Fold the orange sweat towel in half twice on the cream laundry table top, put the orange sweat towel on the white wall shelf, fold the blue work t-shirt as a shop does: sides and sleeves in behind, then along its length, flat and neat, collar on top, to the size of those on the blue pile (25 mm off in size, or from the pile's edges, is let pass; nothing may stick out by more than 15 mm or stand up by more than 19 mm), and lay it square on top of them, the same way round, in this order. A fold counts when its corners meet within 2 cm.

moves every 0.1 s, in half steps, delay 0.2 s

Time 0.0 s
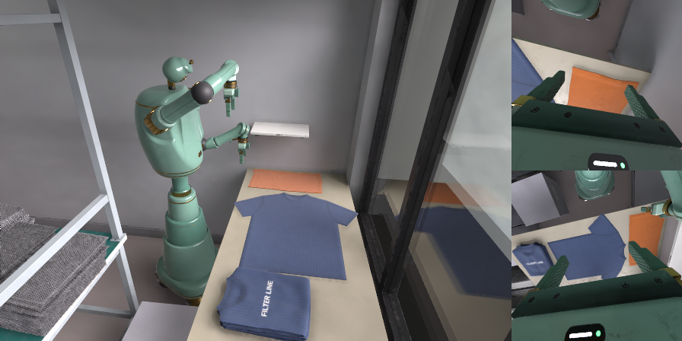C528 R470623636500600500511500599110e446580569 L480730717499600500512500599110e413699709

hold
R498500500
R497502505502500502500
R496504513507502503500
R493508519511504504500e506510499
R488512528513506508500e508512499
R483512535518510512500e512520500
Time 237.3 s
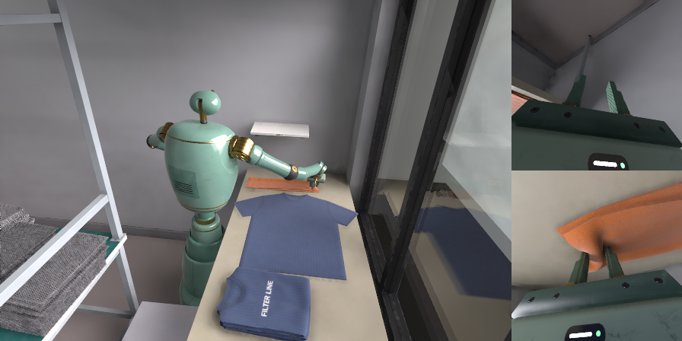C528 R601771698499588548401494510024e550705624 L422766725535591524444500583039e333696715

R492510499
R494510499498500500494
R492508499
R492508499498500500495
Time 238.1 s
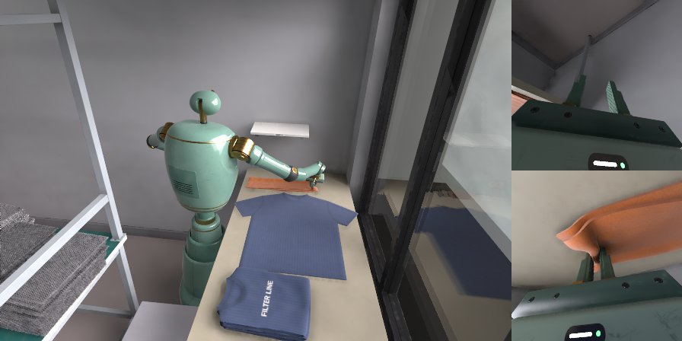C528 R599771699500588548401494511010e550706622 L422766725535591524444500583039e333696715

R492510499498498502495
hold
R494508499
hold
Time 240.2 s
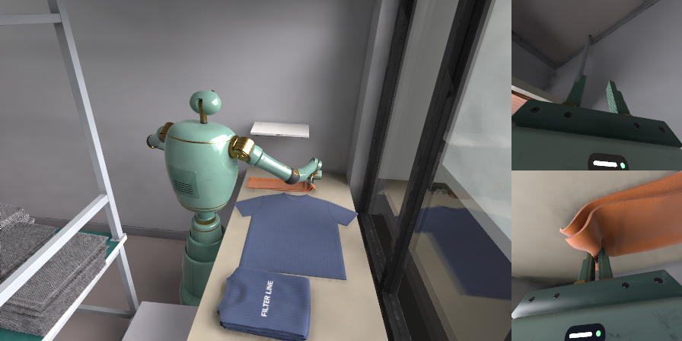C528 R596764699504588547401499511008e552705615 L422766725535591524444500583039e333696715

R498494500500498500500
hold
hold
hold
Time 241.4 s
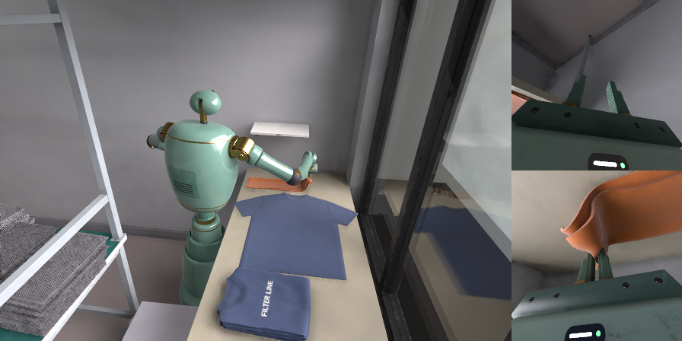C528 R587753700510588546401506511008e554702607 L422766725535591524444500583039e333696715

R450452503499500490500
R448454506499500490500
R446460506498500488500
R444468506498500488500
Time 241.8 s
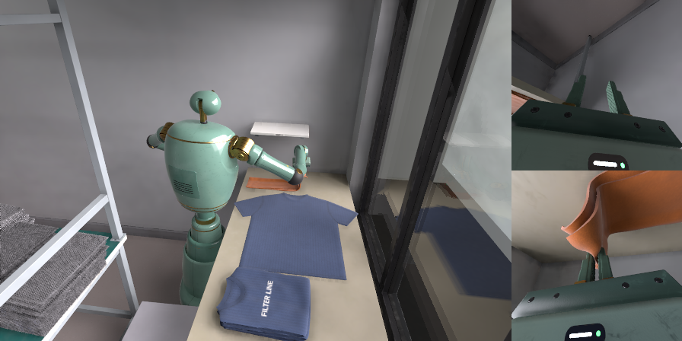C528 R577742701517588545401513511008e555699605 L422766725535591524444500583039e333696715

R440474507498498486500
R436478507498498484500
R434482508498500484500
R434486508498500484500
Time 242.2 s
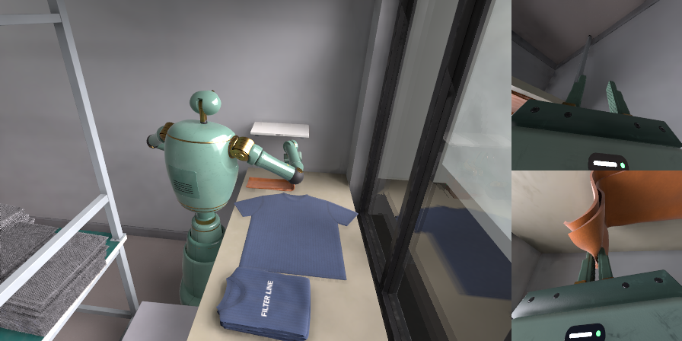C528 R562734702527586544404525510007e555700607 L422766725535591524444500583039e333696715

R434492506498500484500
R434500506498500484500
R434506508497500482500
R436512507497500482500
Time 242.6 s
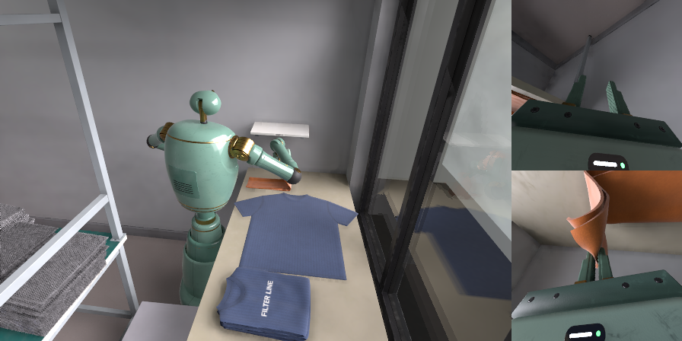C528 R548733704537582543407536510007e552705614 L422766725535591524444500583039e333696715

R436520507497500482500
R436524507497500482500
R440526507499500482500
R442528504499500482500
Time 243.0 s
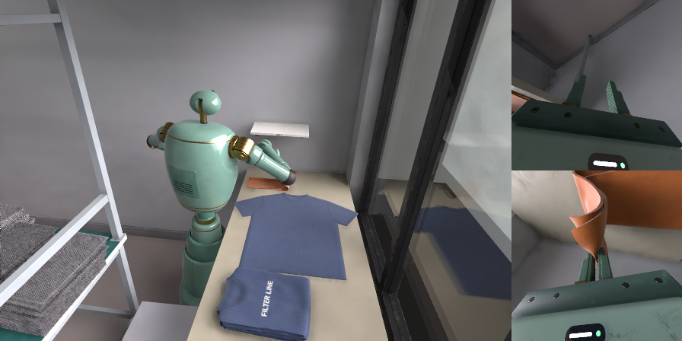C528 R536736705546578542412547510007e544713623 L422766725535591524444500583039e333696715

R444532504497500482500
R444536506497500480500
R446538506497500480500
R450542503497500480500
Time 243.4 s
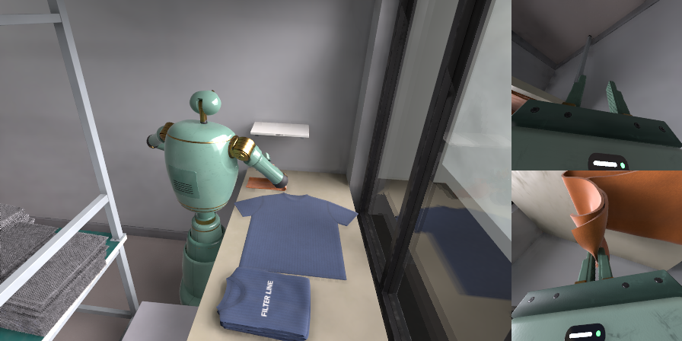C528 R524742707557572541419558509007e533721629 L422766725535591524444500583039e333696715

R452546503497500482500
R454546505497498482500
R460542504498498484500
R468538503500500486500
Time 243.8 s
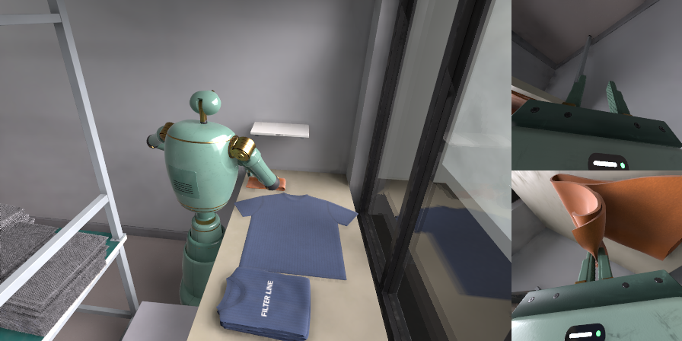C528 R513752708566564539429570508007e523727633 L422766725535591524444500583039e333696715

R478530501501500490500
R484520500499500494500
R492510499
hold
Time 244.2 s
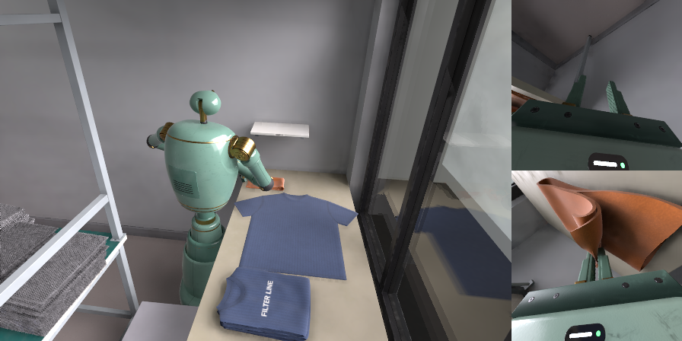C528 R506760709572557539436576507007e517729635 L422766725535591524444500583039e333696715

hold
hold
hold
R500492500500502500500
R500486500500506500500
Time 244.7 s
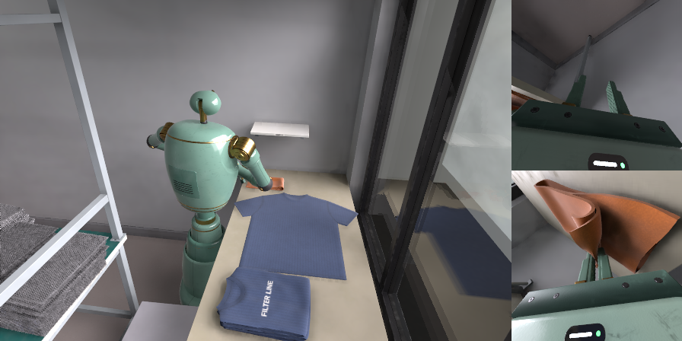C528 R506760708572557539436576507007e516729635 L422766725535591524444500583039e333696715

R498480500500510500500e483504507
R498476500500512502500
R498476500500516502500
R496480501500518502500
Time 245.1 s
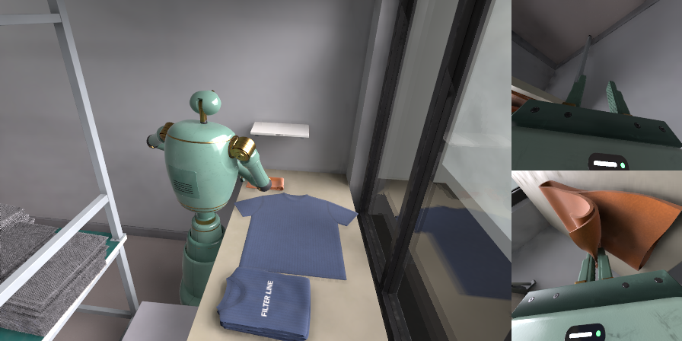C528 R506757709574557535436576510007e513730636 L422766725535591524444500583039e333696715

R494488501500516502500
R492498499502512502500
R490508499502510500500e468508501
R488514500500508500500e468506501
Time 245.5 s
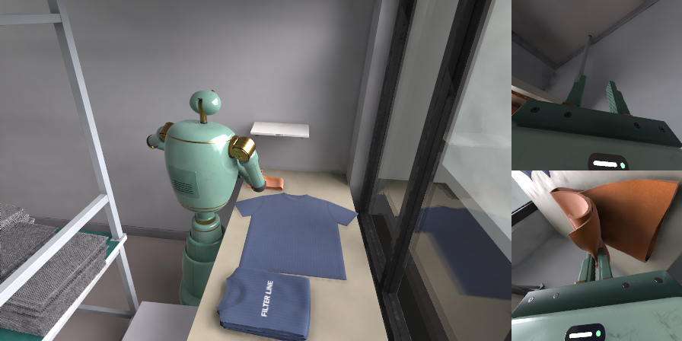C528 R504754709576559526436574519007e505732637 L422766725535591524444500583039e333696715

R488518500500506500500e476504501
R488520502502504500500
R490520501502504500500
R492516499500504500500
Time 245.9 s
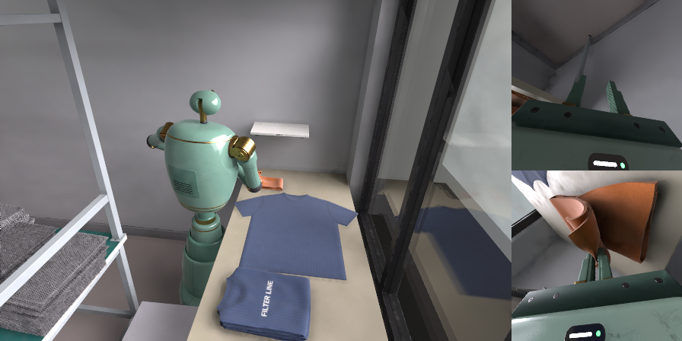C528 R502757709577559523437574522007e500733637 L422766725535591524444500583039e333696715

hold
hold
R500500500
hold
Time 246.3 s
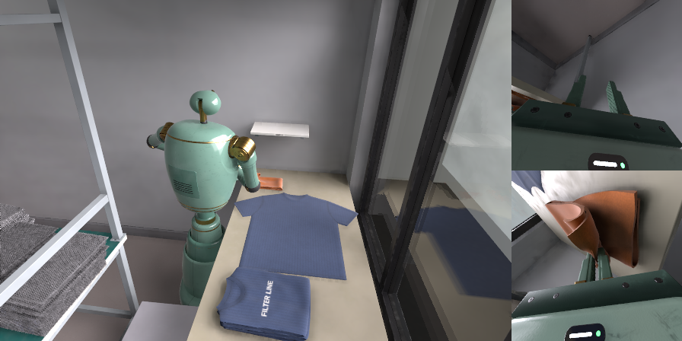C528 R501760709578559521437575523007e498733638 L422766725535591524444500583039e333696715

hold
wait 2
R500498500500500500512
hold
hold
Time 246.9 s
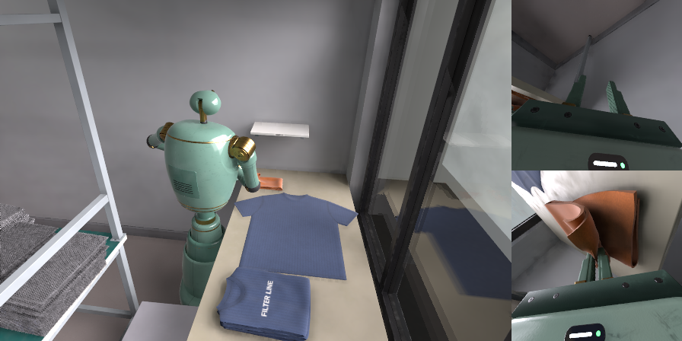C528 R501760709578559521437575523007e498733638 L422766725535591524444500583039e333696715

R500500498
hold
hold
hold
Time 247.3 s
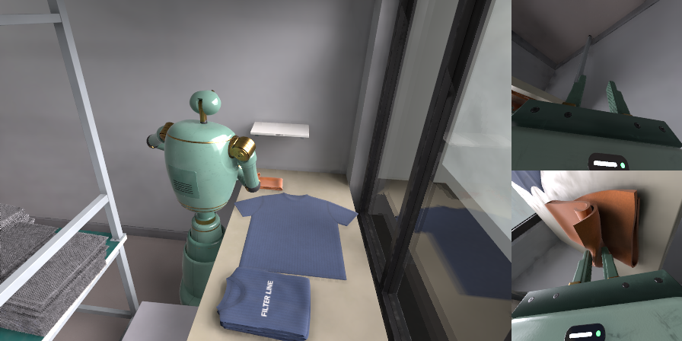C528 R501760709578559521437574523019e498733638 L422766725535591524444500583039e333696715

hold
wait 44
R496496499
R492492497500500500504
R485490496
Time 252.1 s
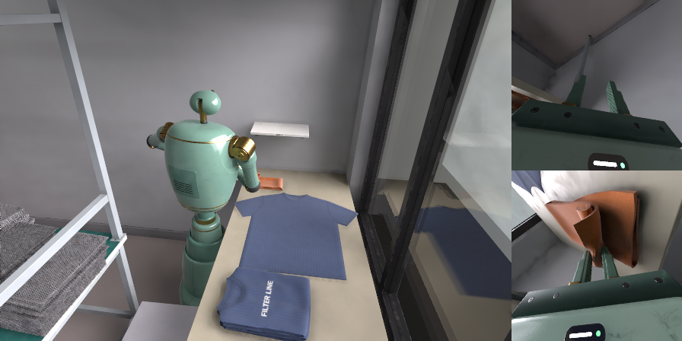C528 R500760709578559521437575523019e498733638 L422766725535591524444500583039e333696715

R481486497
R477484495e467506493
R473484494500500500504e458508490
R475486492e462506491
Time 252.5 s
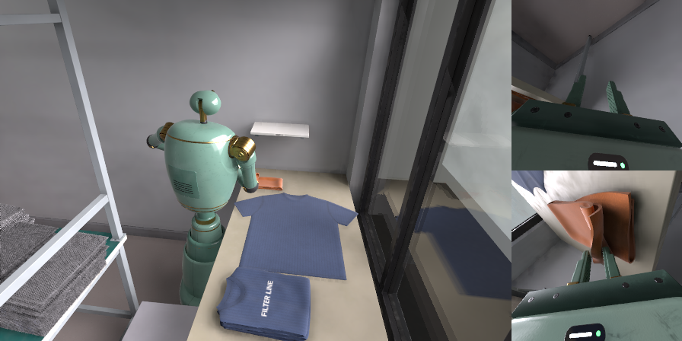C528 R497757708578559521437574523023e493734637 L422766725535591524444500583039e333696715

R478486491e471504492
R483490494e477502495
R487494496e481502497
hold
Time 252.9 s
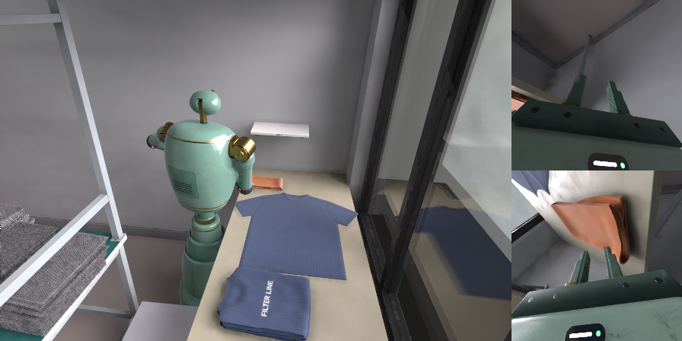C528 R492754707578559521437574523027e486735635 L422766725535591524444500583039e333696715

hold
hold
R500496500501498504503
R502494502503498508509
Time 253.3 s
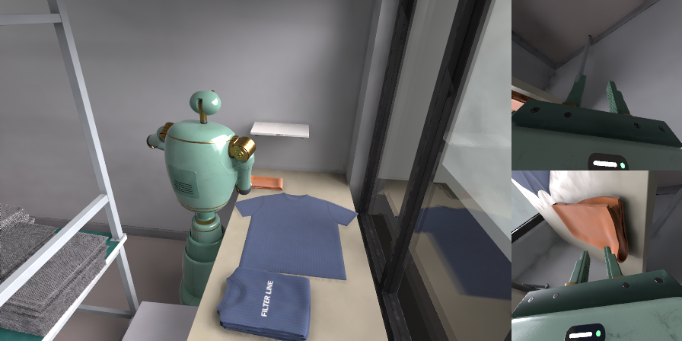C528 R491754707578559521437574523027e485735634 L422766725535591524444500583039e333696715

R506492501504496514500
R508492503505494520507
R510492503507492523500
R511494504510492525507
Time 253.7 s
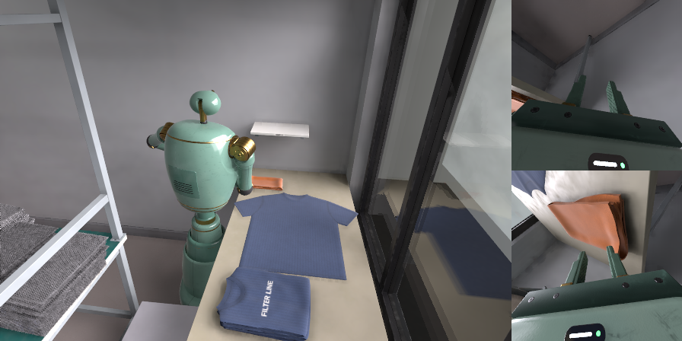C528 R492753707571566525429567523043e488736633 L422766725535591524444500583039e333696715

R512496502508492527500
R512496502508492527506
R512498502508492527500e544498483
R514502500508492527504
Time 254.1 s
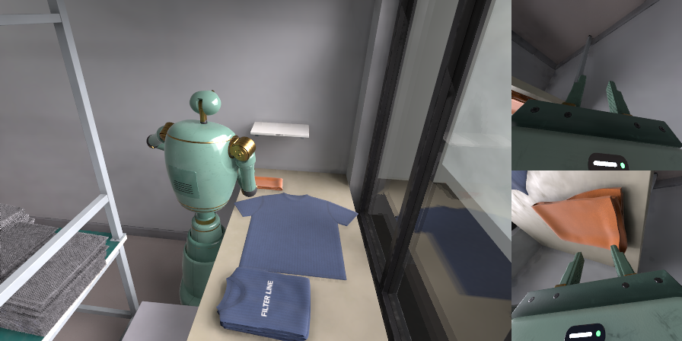C528 R495752708552578534415548521056e495736630 L422766725535591524444500583039e333696715

R518506499506492529500
R522508497506492529504
R522512497506492527500
R522516497504492528503
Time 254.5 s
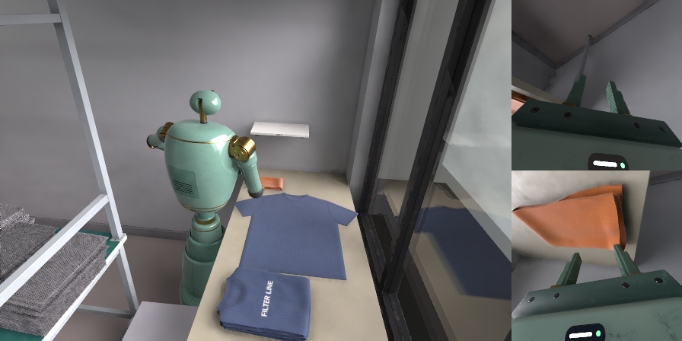C528 R498753708535585540406530518064e505735625 L422766725535591524444500583039e333696715

R520518497504492530500
R514520498506492527500
R508522499505494523500
R502526498503494520500
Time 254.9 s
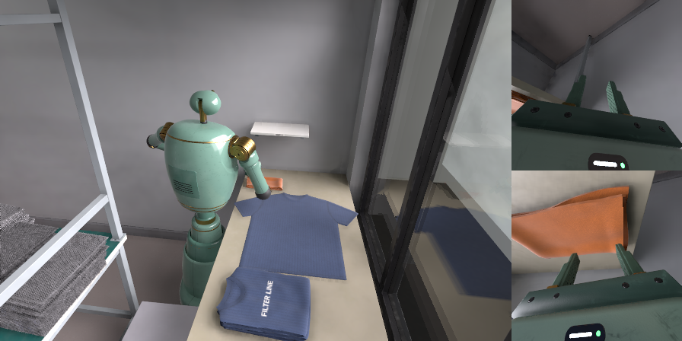C528 R502757708514588545401509513067e516733618 L422766725535591524444500583039e333696715

R500534498
R500538500501500504503
R500532500
R500522498
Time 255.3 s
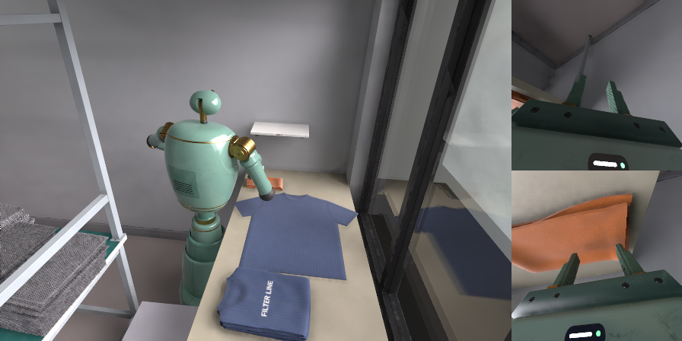C528 R503764707505589546401500511070e519733614 L422766725535591524444500583039e333696715

R500512498
R500504498500500500497
R500500498500500498509
R500500500
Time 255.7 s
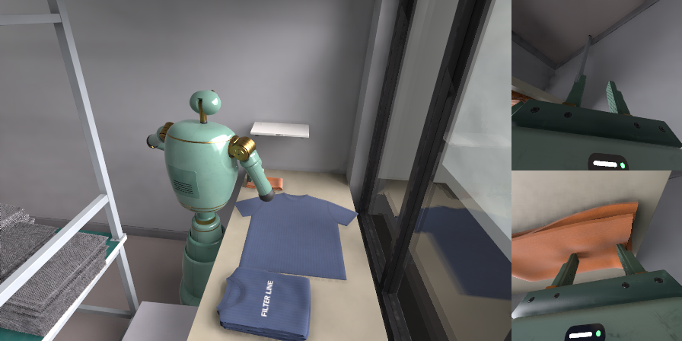C528 R503767707505588546401500511069e518733613 L422766725535591524444500583039e333696715

hold
R500500500
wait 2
R500502500
R500504500
hold
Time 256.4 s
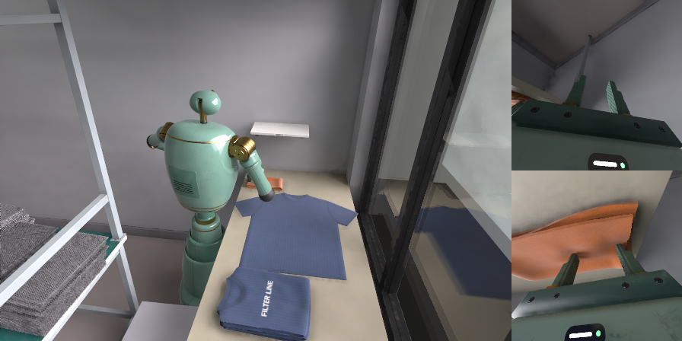C528 R503768707506588546401500511069e518733614 L422766725535591524444500583039e333696715

R500504500
hold
R500504498
hold
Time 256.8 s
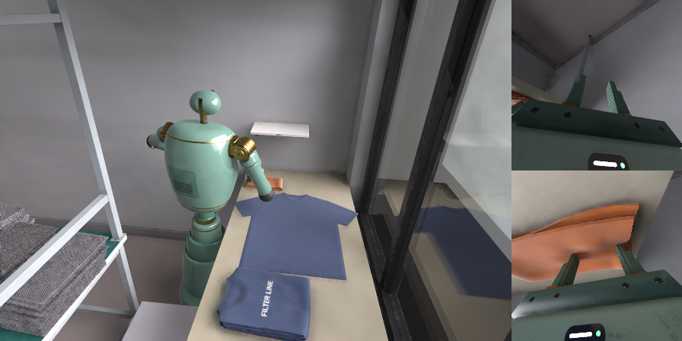C528 R503768707506588546401500511069e518733613 L422766725535591524444500583039e333696715

R500504500
R500506500
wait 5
R502506500500500500494
R504506499
R506506499500500500491
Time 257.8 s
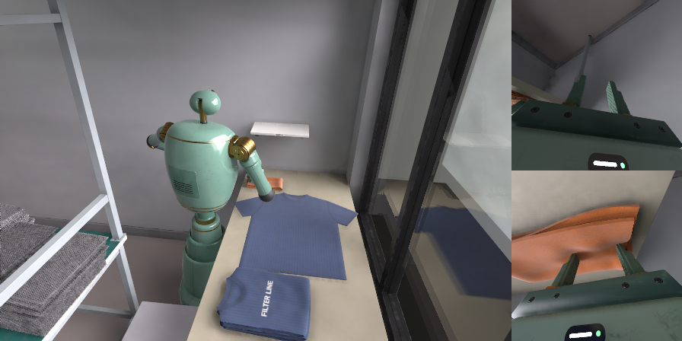C528 R503768707506588547401500511065e518733613 L422766725535591524444500583039e333696715

R506506499
R508506499498500500495
R508506499
R508508499500500500493
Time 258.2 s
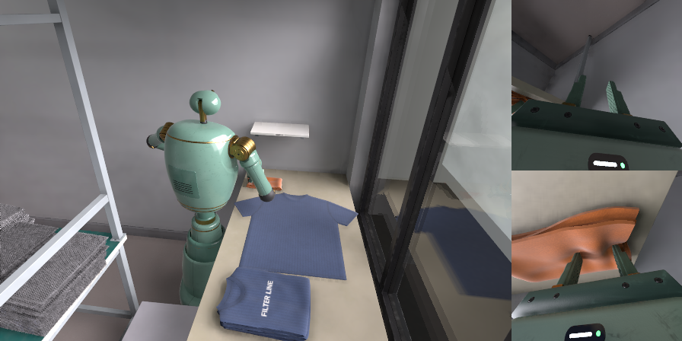C528 R503768707505588547401500511052e519733613 L422766725535591524444500583039e333696715

R510508499
R508506497498500500494
R510506499
R508508499498500498494
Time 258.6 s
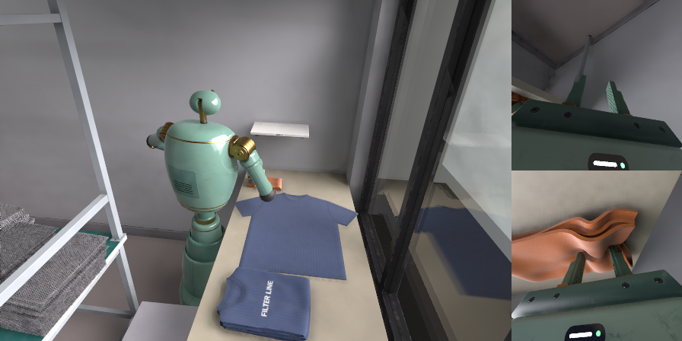C528 R505768707505588547401500511040e520732612 L422766725535591524444500583039e333696715

R508508499
R508506497500500500492
R510506497
R508508499498500500493
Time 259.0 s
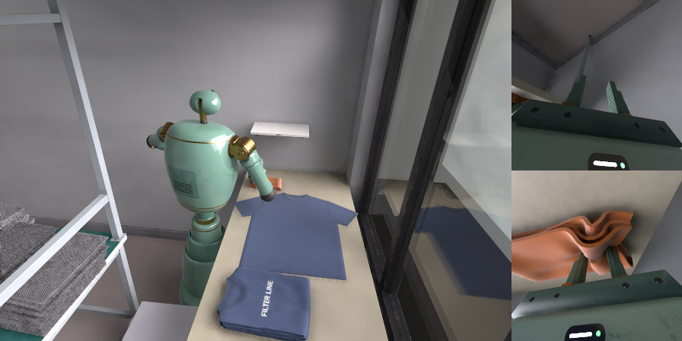C528 R506768707505588547401500511029e521732612 L422766725535591524444500583039e333696715

R508508499
R508508499498500498492
R510506499
R510506499500500500490
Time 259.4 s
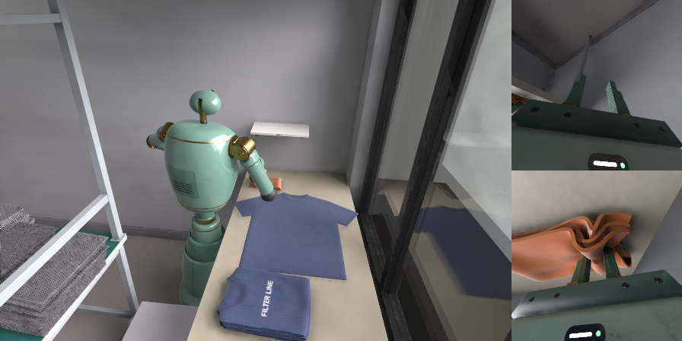C528 R507768707505588547401500511019e521732612 L422766725535591524444500583039e333696715

R508508499500500500490
R508508499
R510508499
R510506499498502498492
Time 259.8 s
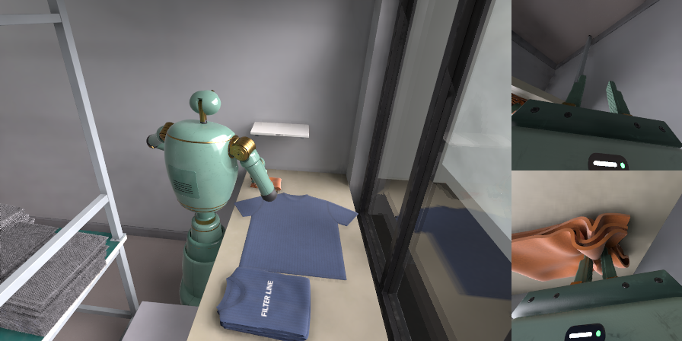C528 R508769707504588547401499510016e522731611 L422766725535591524444500583039e333696715

R510506499
R508508499
hold
R506506497
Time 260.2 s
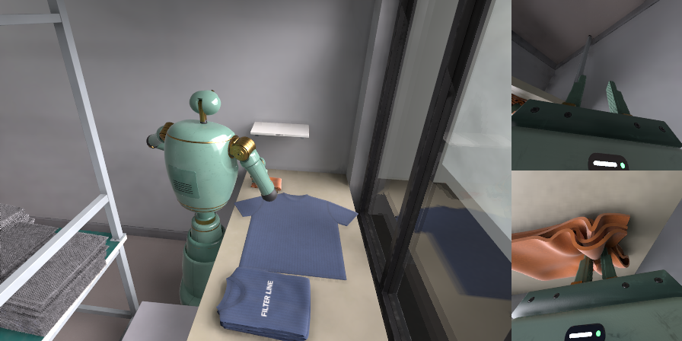C528 R509769707505588547401500511015e522731611 L422766725535591524444500583039e333696715

hold
hold
R504508499
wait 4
R506502499
R506498499
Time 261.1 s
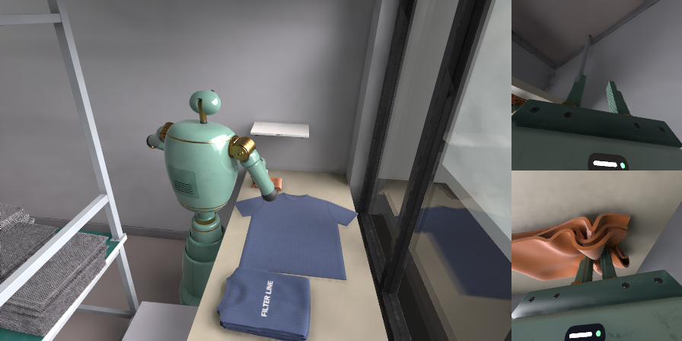C528 R509769707505588547401500511015e522731611 L422766725535591524444500583039e333696715

R506492499
R506482497
R508476497
R508472499500498500500
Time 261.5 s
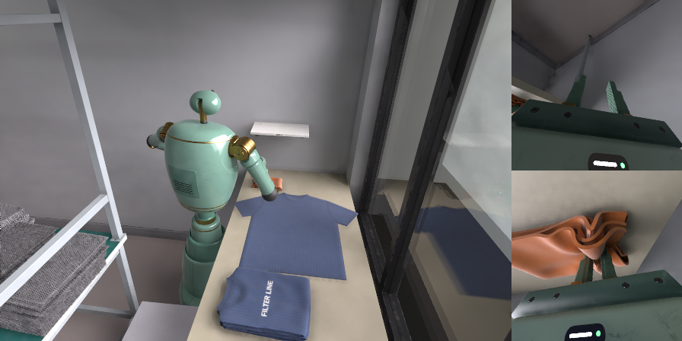C528 R510766706505588546401500511015e523731612 L422766725535591524444500583039e333696715

R506474499
R504476499
R502482500
R502488500
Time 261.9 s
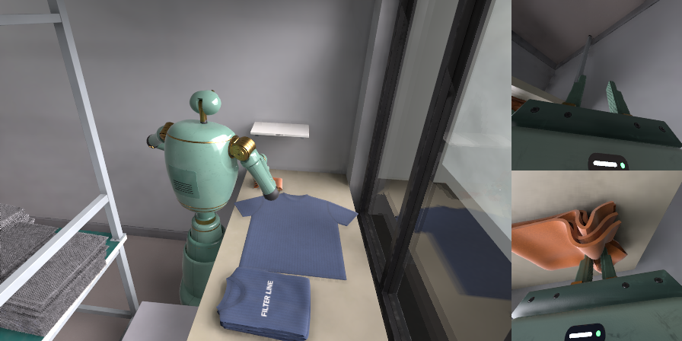C528 R511761706505588546401500510015e525730612 L422766725535591524444500583039e333696715

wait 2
R500498500
hold
R500496500
R502488498
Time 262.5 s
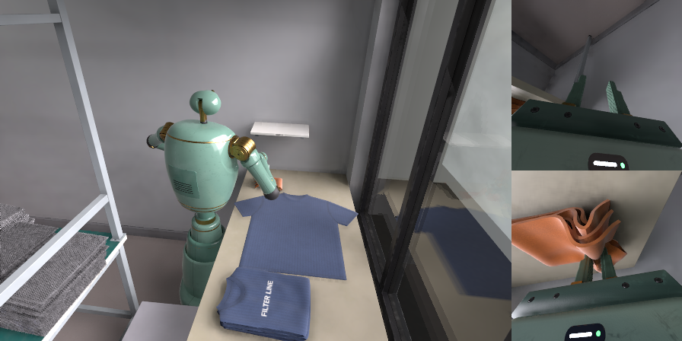C528 R512759706505588546401500510015e525729613 L422766725535591524444500583039e333696715

R508476497
R514460496
R519448493
R527438490
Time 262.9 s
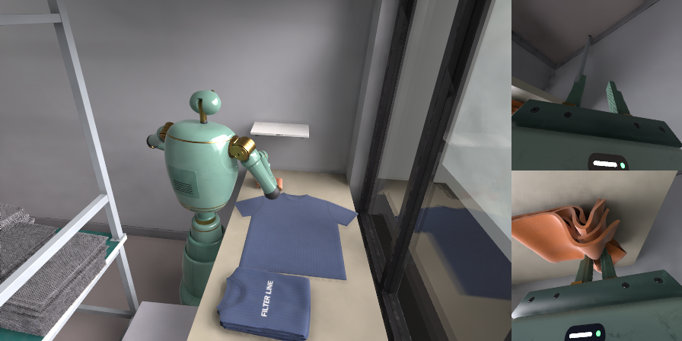C528 R513754706505588547401500510015e527728613 L422766725535591524444500583039e333696715

R531430487
R534428487502500500500
R538430484
R542434480502500500500e540470496
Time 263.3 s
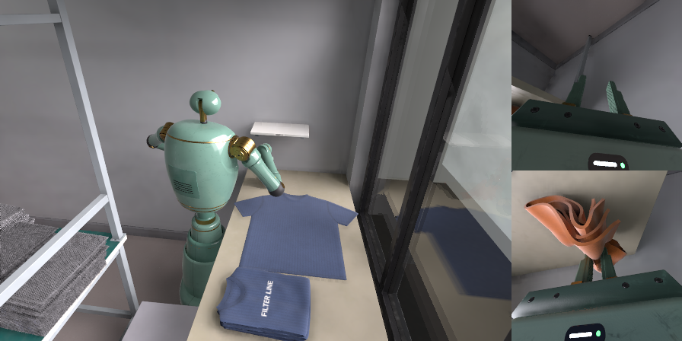C528 R521738703505588547401500510015e534724615 L422766725535591524444500583039e333696715

R545434477502500500500e539466490
R549440477504500499500
R553448478
R559456477501500496500
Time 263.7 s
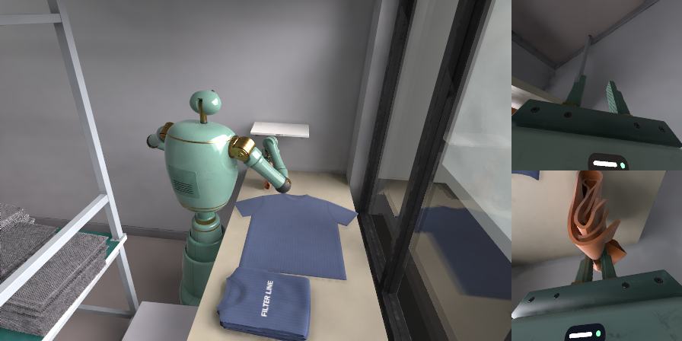C528 R530726699505587549401500511015e543716612 L422766725535591524444500583039e333696715

R565462476503500493500e526472472
R569468476503500493500e518480469
R573470475501500494500e516478469
R577470477501500492500e514478474
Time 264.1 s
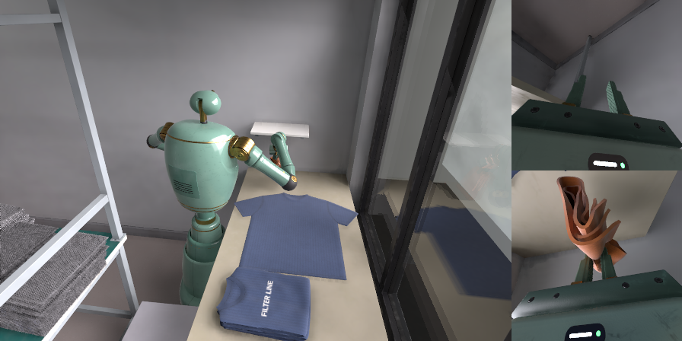C528 R543718694508586551401503510015e549710606 L422766725535591524444500583039e333697715

R576470481503500492500
R575468487501500492500
R575464489501500492500
R577462491501502492500e514478502
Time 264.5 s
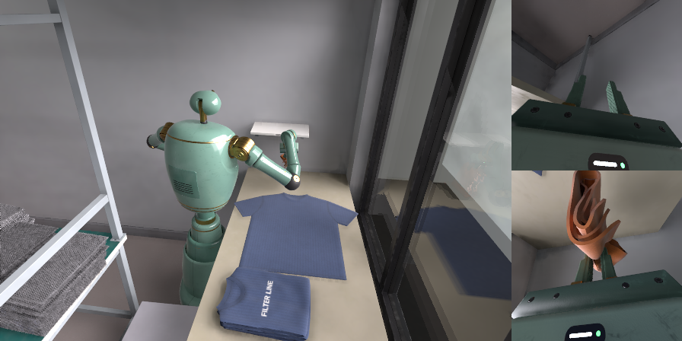C528 R560711690512585551401508510014e552705601 L422766725535591524444500583039e333696715

R577460491501502492500e514480510
R577458491499500490500e514476512
R578456493499500490500e516472514
R574454493501500490500e514472516
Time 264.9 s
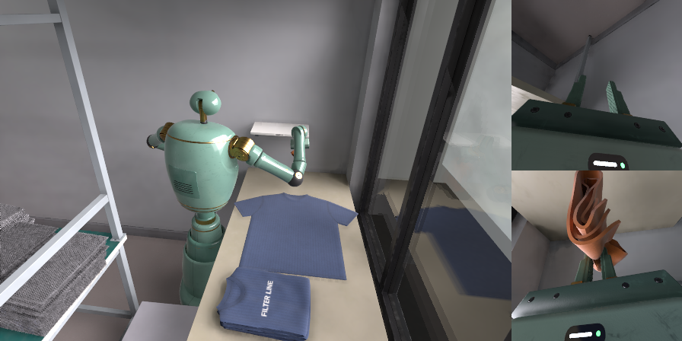C528 R577703688516584551401513510014e555699603 L422766725535591524444500583039e333696715

R566454492501500490500e515472518
R554450494499502490500e515470518
R544448500499502490500
R538444511499500492500
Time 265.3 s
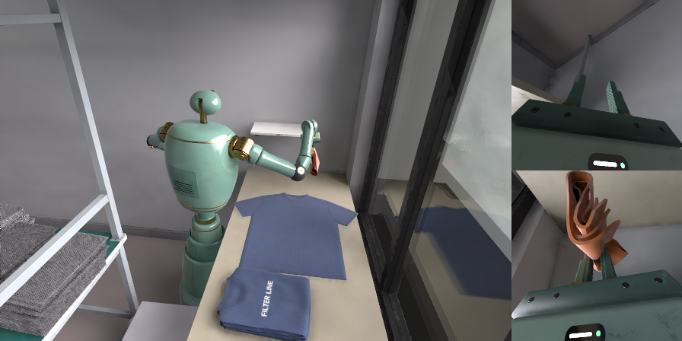C528 R593692687522584550402519510014e559692607 L422766725535591524444500583039e333696715

R534438523499500494500
R530434538497502494500
R529432548497502492500e502454583
R524434557499502492500
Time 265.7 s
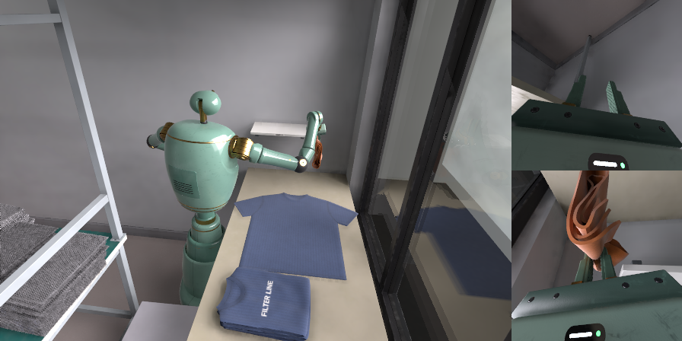C528 R600680691524584549403522510014e562683617 L422766725535591524444499583039e333696715

R519442564499502492500
R513450565
R508460566497500494500
R502468568
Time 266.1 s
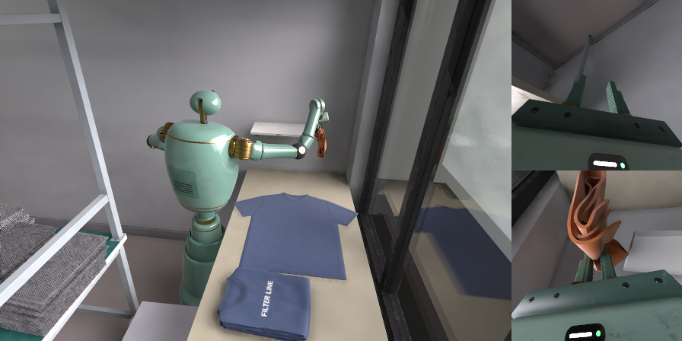C528 R604668704527584547404526510014e560671635 L422766725535591524444499583039e333697715

R498472573497502496500
R494478572
R491484564500502498500
R491490550500502498500
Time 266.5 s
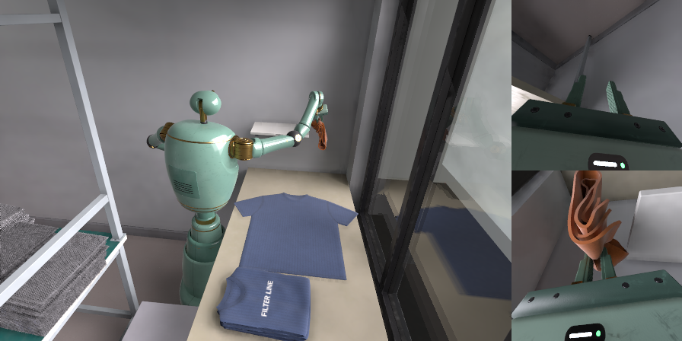C528 R604662719528585545404527510014e553659649 L422766725535591524444500583039e333697715

R493494535
R497496519500500498500
hold
hold
